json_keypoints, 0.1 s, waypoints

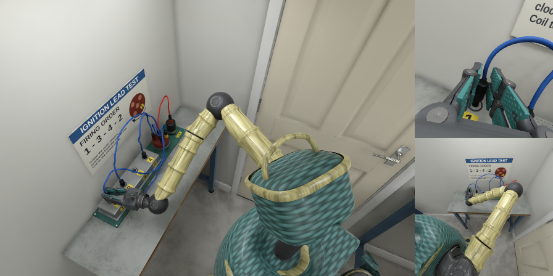R 688 263 123, 78 61 -12, 62 -79 1, 19. Base. Camera 31 272 1129, 49 -42 -76, -62 -78 3
{"arm": {"points": [594.3, 189.5, 136.9, 676.1, 278.2, 122.6, 700.0, 247.7, 123.0]}, "base": [0.0, 0.0, 0.000]}

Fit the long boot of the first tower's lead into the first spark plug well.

{"arm": {"points": [594.7, 190.2, 123.2, 682.2, 271.5, 108.3, 694.5, 255.8, 108.4]}, "base": [0.1, 0.0, 0.000]}
